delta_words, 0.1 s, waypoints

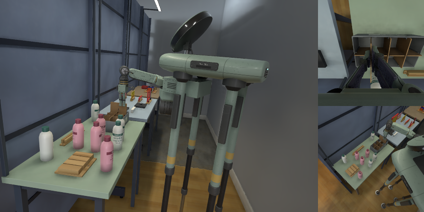R -238 363 1366, 0 100 0, -10 0 -99, 2. Base. Camera 517, 2 25 97, 100 -9 0

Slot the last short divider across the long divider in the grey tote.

R down 14 tipaway 0 close 2 B500500500
